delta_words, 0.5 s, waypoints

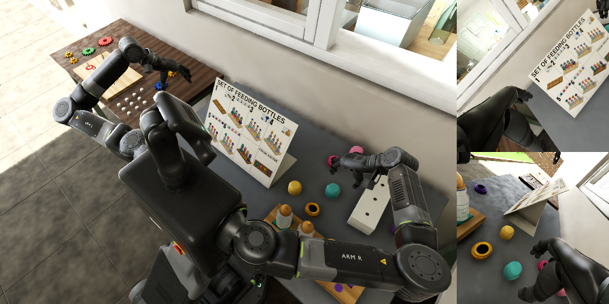R 331 848 472, -1 100 -1, -65 0 76, 71, tips 15 3 125, 24 89 125, 7 89 126, -10 40 66, -21 39 59. L -279 681 840, 1 100 0, -88 0 -47, 96, tips 15 12 123, 21 -106 124, 4 -106 125, -13 -107 122, -28 -104 102. Base. Camera 974, -8 81 58, 100 10 0

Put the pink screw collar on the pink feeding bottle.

R right 22 down 61 away 142 cw 2t500500500i500500500m500500500r500500500l500500500 L down 1 away 1 tipaway 0 B500500500
